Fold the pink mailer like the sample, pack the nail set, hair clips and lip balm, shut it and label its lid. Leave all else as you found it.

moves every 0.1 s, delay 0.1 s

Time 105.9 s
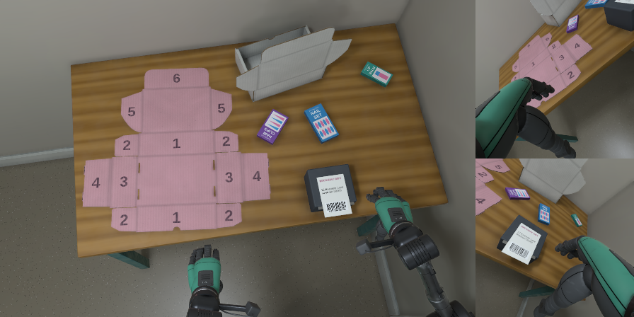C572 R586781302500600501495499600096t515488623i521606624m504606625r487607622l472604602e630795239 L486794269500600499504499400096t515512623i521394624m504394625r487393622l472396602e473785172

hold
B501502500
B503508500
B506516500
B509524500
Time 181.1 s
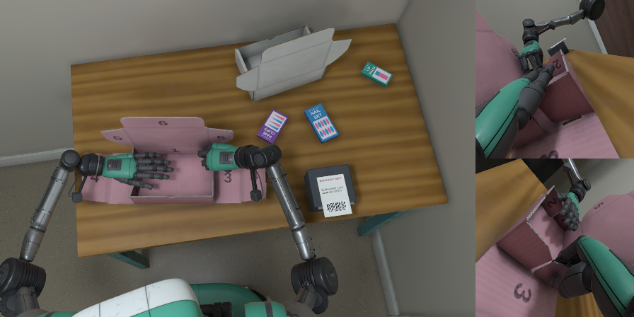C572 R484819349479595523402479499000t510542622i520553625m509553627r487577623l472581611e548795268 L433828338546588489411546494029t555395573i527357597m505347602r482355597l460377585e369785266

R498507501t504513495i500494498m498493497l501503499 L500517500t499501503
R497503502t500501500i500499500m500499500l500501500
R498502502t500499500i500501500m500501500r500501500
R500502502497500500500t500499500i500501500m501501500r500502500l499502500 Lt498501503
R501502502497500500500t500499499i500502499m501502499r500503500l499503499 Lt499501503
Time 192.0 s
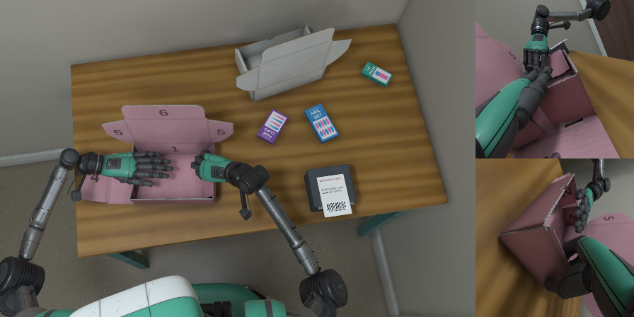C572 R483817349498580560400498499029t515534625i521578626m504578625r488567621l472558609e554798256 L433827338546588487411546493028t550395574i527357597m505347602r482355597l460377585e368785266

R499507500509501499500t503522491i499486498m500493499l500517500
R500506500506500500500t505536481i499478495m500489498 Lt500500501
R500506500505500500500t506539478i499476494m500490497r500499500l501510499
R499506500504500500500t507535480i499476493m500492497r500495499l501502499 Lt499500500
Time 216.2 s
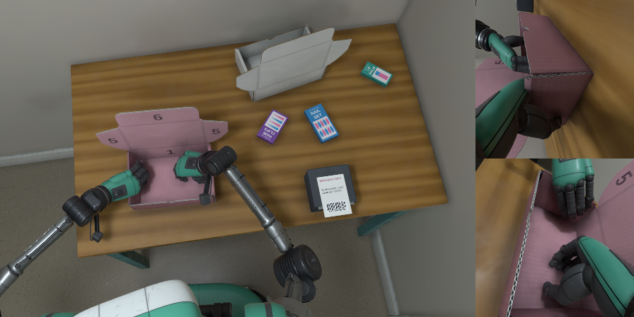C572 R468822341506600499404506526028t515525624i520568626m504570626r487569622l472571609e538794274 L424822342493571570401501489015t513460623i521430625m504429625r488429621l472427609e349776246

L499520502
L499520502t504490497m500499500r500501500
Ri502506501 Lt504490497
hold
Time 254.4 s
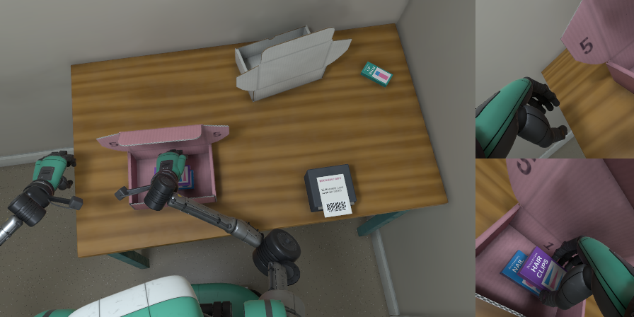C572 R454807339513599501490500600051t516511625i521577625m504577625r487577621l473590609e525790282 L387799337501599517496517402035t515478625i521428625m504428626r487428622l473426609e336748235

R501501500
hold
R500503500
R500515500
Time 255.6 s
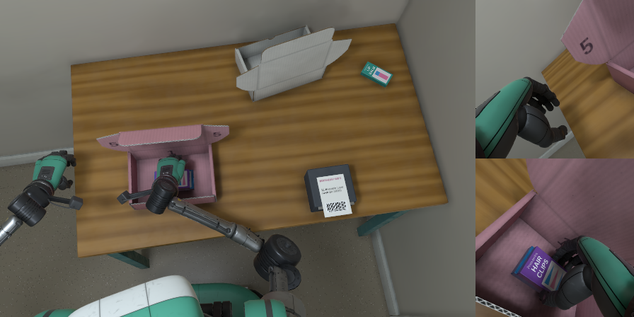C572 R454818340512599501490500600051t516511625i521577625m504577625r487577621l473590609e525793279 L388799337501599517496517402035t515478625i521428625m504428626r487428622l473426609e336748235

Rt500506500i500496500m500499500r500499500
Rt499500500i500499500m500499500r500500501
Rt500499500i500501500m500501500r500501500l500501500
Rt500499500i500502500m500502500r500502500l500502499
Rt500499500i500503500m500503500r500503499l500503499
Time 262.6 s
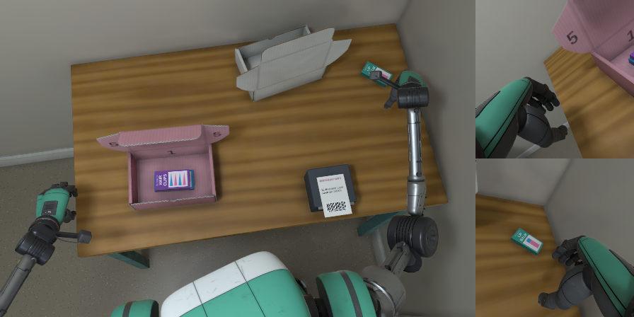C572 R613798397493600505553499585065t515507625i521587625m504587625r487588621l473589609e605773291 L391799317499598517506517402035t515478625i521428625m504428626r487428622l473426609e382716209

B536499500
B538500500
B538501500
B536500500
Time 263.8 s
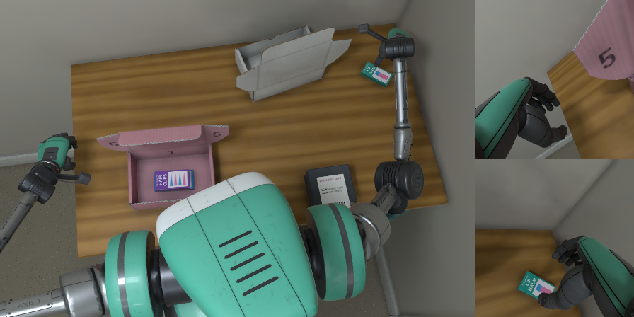C572 R609798430492600505553500585065t515507625i521587625m504587625r487588621l473589609e600773324 L387799349499599517506517402035t515478625i521428625m504428626r487428622l473426609e378716243

hold
hold
hold
hold
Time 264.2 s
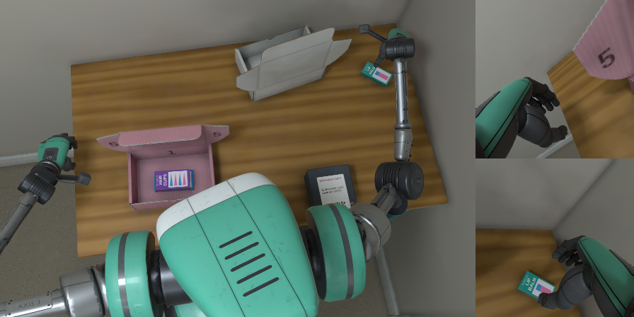C572 R609799430492600505553500585065t515507625i521587625m504587625r487588621l473589609e600773324 L387799349499599517506517402035t515478625i521428625m504428626r487428622l473426609e378716242

R501510498
R501520497
R500517497
R500506499
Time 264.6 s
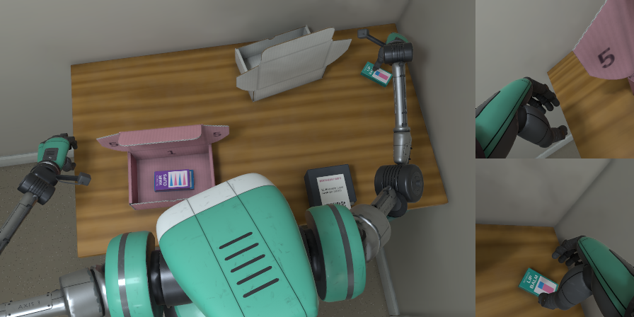C572 R610804429492600505553500585065t515507625i521587625m504587625r487588621l473589609e600775323 L387799349499599517506517402035t515478625i521428625m504428626r487428622l473426609e378716243

hold
hold
R501519498500503500500
R502538497500506500500
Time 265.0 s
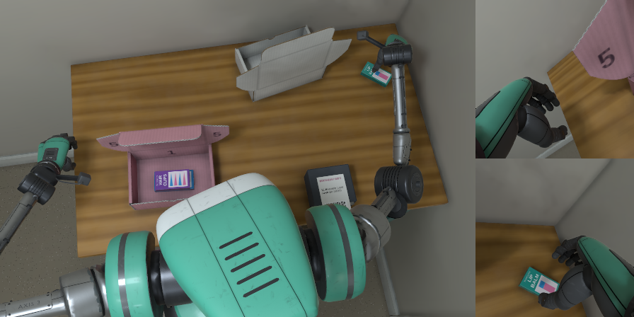C572 R610805429493600505553500585065t515507625i521587625m504587625r487588621l473589609e600775322 L387799349499599517506517402035t515478625i521428625m504428626r487428622l473426609e378716243

R502540497500505500500
R502529498500503500500
R501521499
R500516499
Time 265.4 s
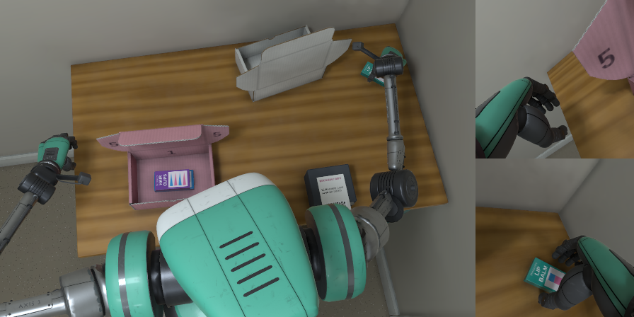C572 R610820428493600505558500581065t515507625i521587625m504587625r487588621l473589609e599780320 L387799349499599517506517402035t515478625i521428625m504428626r487428622l473426609e378716243

R500509500
hold
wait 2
Rt500503500i500495500m500495500r500495500l500497500
Rl500497500
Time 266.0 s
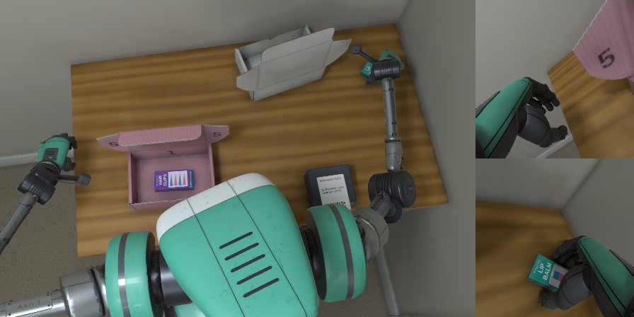C572 R610823428493600505558500581064t515507625i521587625m504587625r487588621l473589609e598781320 L387799349499599517506517402035t515478625i521428625m504428626r487428622l473426609e378716243

Rm500495500r500495500l500498500
Rt500503500i500495500m500495500r500495500l499501499
Rt500503500i500495500m500495500r500495500l499503498
Rt500503500i500495500m500495500r500495500l499505498
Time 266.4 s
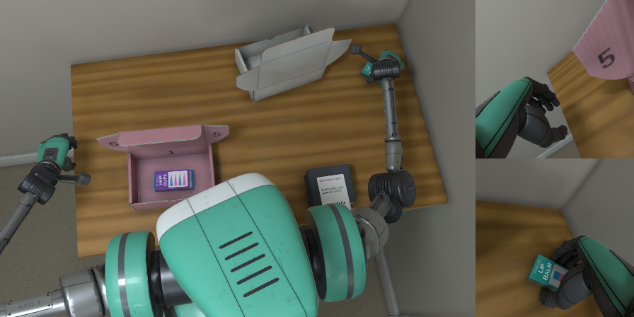C572 R610823428493600505558500581056t515510625i521581626m504581625r487582621l474582611e598781320 L387799349499599517506517402035t515478625i521428625m504428626r487428622l473426609e378716243

Rt500504500i500495500m500495500r500495500l499508498
Ri500495500m500495500r500495500l499508498
Rt500504500i500495500m500495500r500495500
Rt500505500i500495500m500495500r500495500
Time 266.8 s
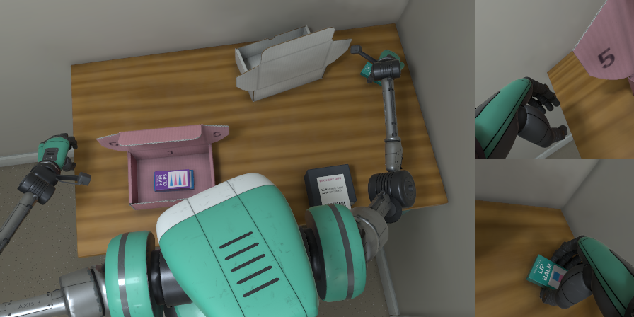C572 R610823428493600505558500581045t515514625i521575626m504575625r487576621l473588610e598781320 L387799349499599517506517402035t515478625i521428625m504428626r487428622l473426609e378716243

Rt499500500i500494500m500495500r500495500
Rt500502499i500499499m500501500r500495500
Rt500508499i500498499m500500499r500499500
Rt500514498i500497499r500499500
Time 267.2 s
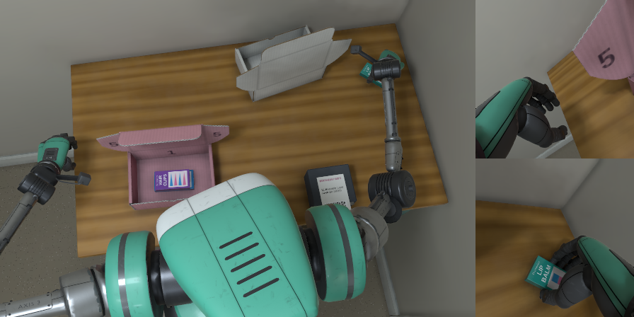C572 R610823428493600505558500581043t515513625i521570626m504571625r487571622l472590609e598781320 L387799349499599517506517402035t515478625i521428625m504428626r487428622l473426609e378716243

R500493500t500514498i500495499m500498499
R500480500i500494499m500497500
R500464500i500493499m500496500
R500453500r501497499
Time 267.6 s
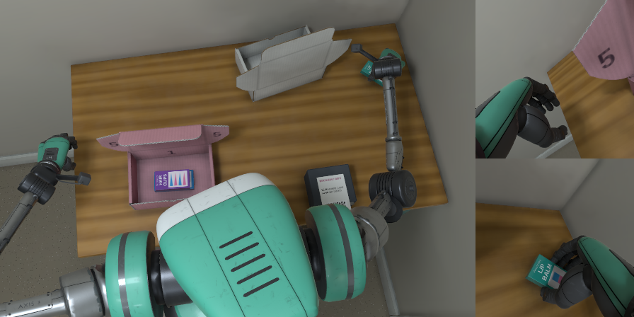C572 R610818428493600505558500581040t516517624i521572625m504572625r487572622l472590609e599779320 L387799349499599517506517402035t515478625i521428625m504428626r487428622l473426609e378716243

R499452501500498500500
R497460503500494500500
R498474503500494500500
R499488502
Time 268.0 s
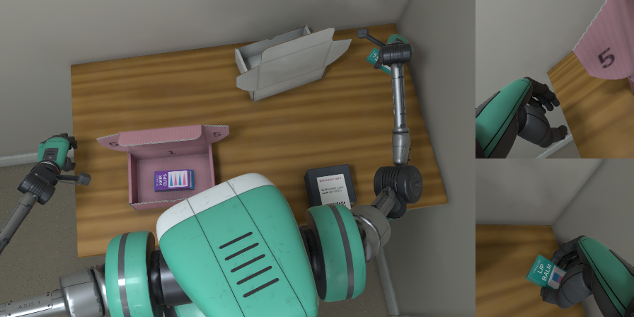C572 R610801428493600505555500583040t516517624i521571625m504572625r488571622l472590609e600775322 L387799349499599517506517402035t515478625i521428625m504428626r487428622l473426609e378716243

R500498500500499500500
hold
hold
B498501500
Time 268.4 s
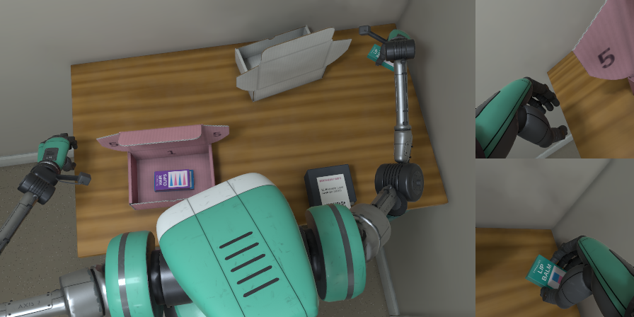C572 R610798429493600505553500585040t516517624i521571625m504572625r488571622l472590609e600774323 L387799349499599517506517402035t515478625i521428625m504428626r487428622l473426609e378716243

B493505499
B486511498
R499497498500500500500 B478517498
B471521498
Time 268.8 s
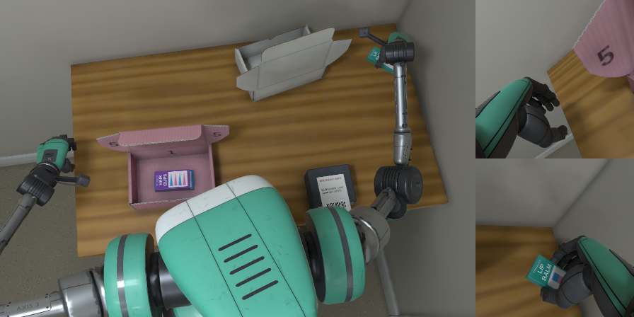C572 R609799426492600505553500585040t516517624i521571625m504572625r488571622l472590609e599774320 L386799347499599517505517402035t515478625i521428625m504428626r487428622l473426609e376716240

B466525497
R499498498 B462529496
Rt498512499r500498499 B459532495
R499499499 B457533495
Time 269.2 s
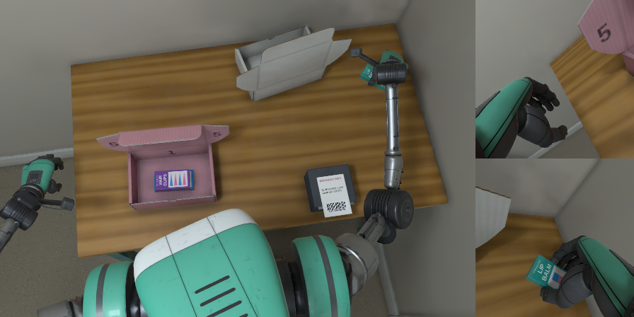C572 R600799407493600505554500584040t516517624i521571625m504572625r488571622l472590609e588774299 L377799330499599517504517402035t515478625i521428625m504428626r487428622l473426609e365716221

B456533495
B456532496
B458531496
Rt500512498r500499500 B462529496
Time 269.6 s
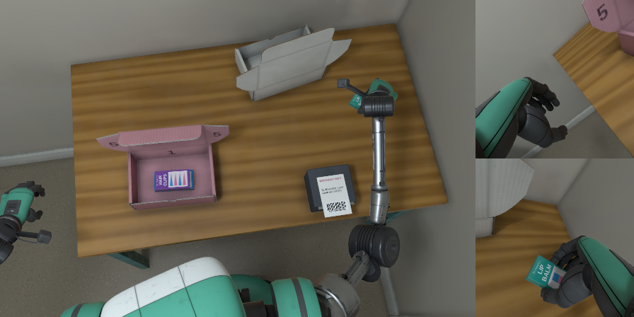C572 R592798387493600505555500584040t515516625i521571625m504572625r488572621l472590609e580774282 L368799313500599517503517402035t515478625i521428625m504428626r487428622l473426609e356716207

B467525496
B473520497
B480515498
B487510499
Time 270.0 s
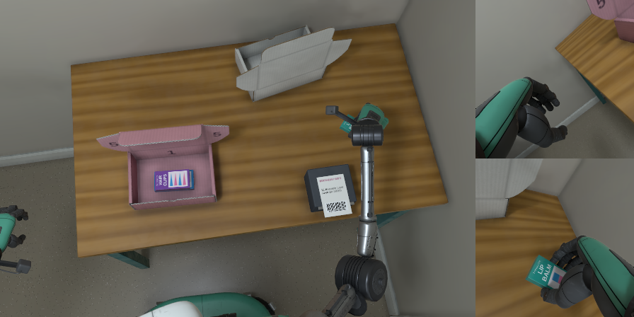C572 R584798370493600505556500583040t515516625i521571625m504572625r487572622l472590609e571774265 L359799298500598517502517402035t515478625i521428625m504428626r487428622l473426609e346716193

hold
hold
hold
hold
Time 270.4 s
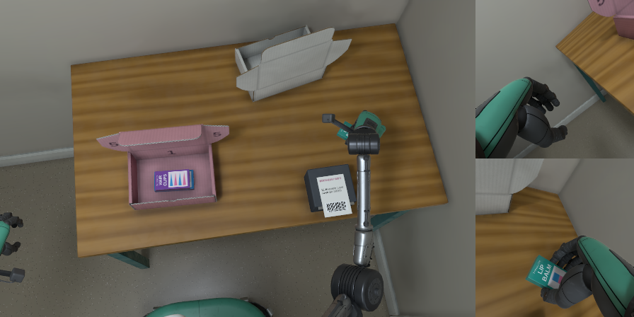C572 R583798367493600505556500583040t515516625i521571625m504572625r487572622l472590609e569774262 L358799295500599517502517402035t515478625i521428625m504428626r487428622l473426609e344716190

hold
hold
hold
Rt501512498m500497498
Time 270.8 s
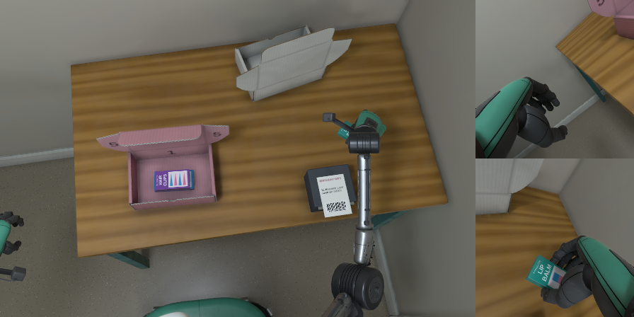C572 R583798367493600505556500583040t515516625i521571625m504572625r487572622l472590609e569774262 L358799295500599517502517402035t515478625i521428625m504428626r487428622l473426609e344716189

hold
hold
R479499493500495500500
R458500486500490500500
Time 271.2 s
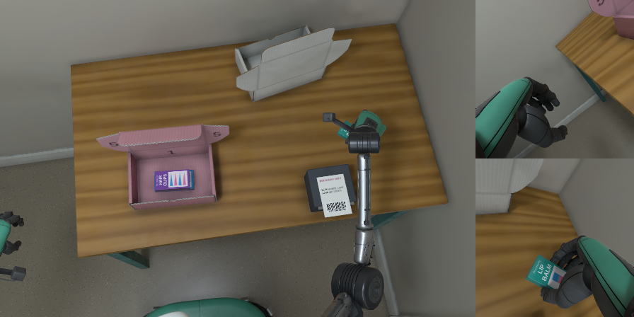C572 R583798367493600505556500583040t516517624i521571625m504572624r487572622l472590609e569774262 L358799295500599517502517401035t515478625i521428625m504428626r487428622l473426609e344716190

R449501483500488500500
R450500484500488500500
R449500484499488501500
R449501484499488501500
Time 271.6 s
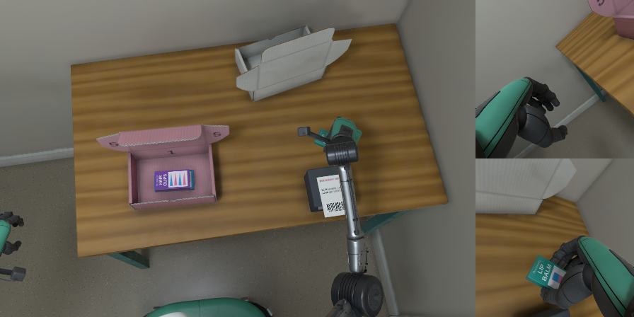C572 R563798361493600505542499591040t516517624i521571625m504572624r487572622l472590609e570779257 L358799295500599517502517401035t515478625i521428625m504428626r487428622l473426609e344716190

R450501484500488500500
R450500484500488500500
R450500484499488501500
R450500484499488501500
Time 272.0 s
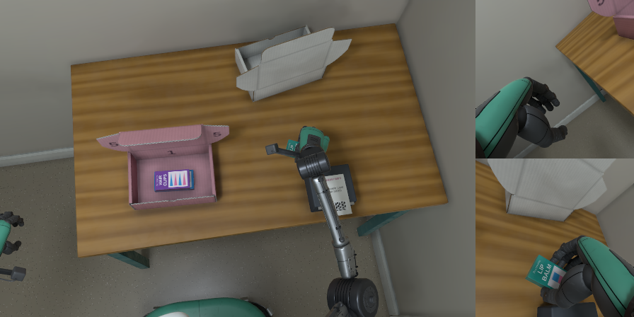C572 R542799354492600503526499597040t516517624i521571625m504572624r487572622l472590609e568783255 L358799295500599517502517401035t515478625i521428625m504428626r487428622l473426609e344716190

R450500484500488501500
R450500484500488500500e491505505
R450500484499488500500
R450500485499488501500
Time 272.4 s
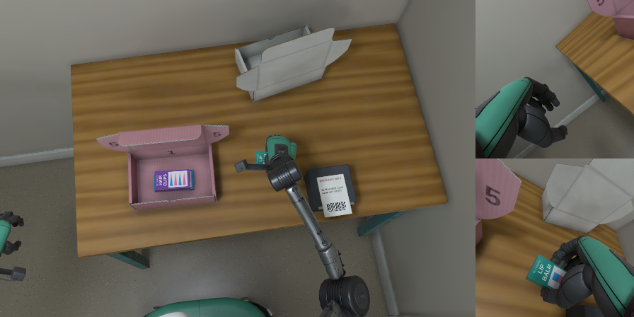C572 R518799346492600501506500600040t516517624i521571625m504572624r487572622l472590609e562786257 L358799295500599517502517401035t515478625i521428625m504428626r487428622l473426609e344716190

R449500485500488501500
R450500486500490500500
R449500490500494500500
R448501494
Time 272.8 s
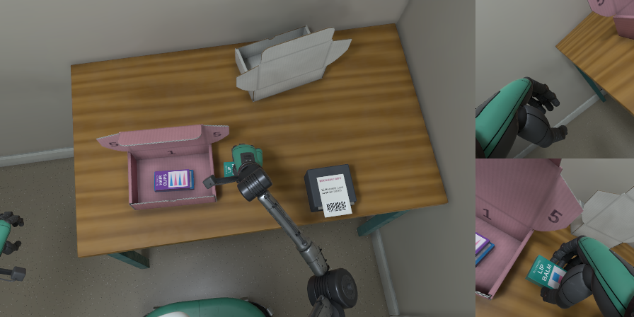C572 R499799341492600499492500600040t516517624i521571625m504572624r487572622l472590609e556789260 L358799295500599517502517401035t515478625i521428625m504428626r487428622l473426609e344716189

R448502496
R448501496
R448501496
R448502497
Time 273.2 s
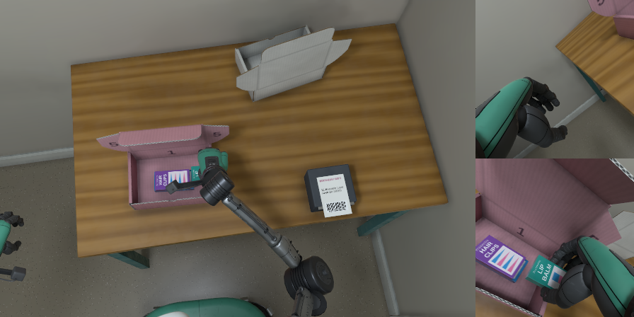C572 R473800339492600499490500600040t516517624i521571625m504572624r487572622l472590609e538790268 L358799295500599517502517401035t515478625i521428625m504428626r487428622l473426609e344716189

R449506499
R453510502e471493510
R471508502e485492508
hold
